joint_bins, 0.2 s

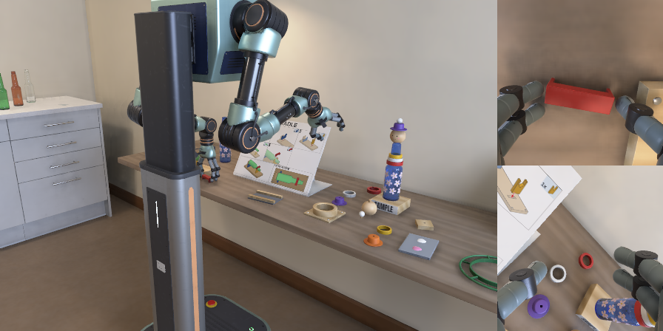R joints -21 -4 130 1 -58 36, 477 -219 273, 78 4 -62, 49 -65 58, 64, tips 0 -41 146, 12 40 147, -12 40 146. L joints -19 10 98 10 -79 -92, 299 291 22, 0 0 -100, 5 100 0, 68, tips 0 43 146, 12 -42 147, -12 -42 147. Torso joints 845. Base. Camera -830 -1012 605, 70 65 -30, 68 -73 0

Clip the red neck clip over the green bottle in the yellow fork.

128 128 128 128 128 128 130 128 128 128 128 128 128 128 128 128 128 128 128 128 128 128 93 128 124 128 128 131 128 128 131 128 128 128 128 128
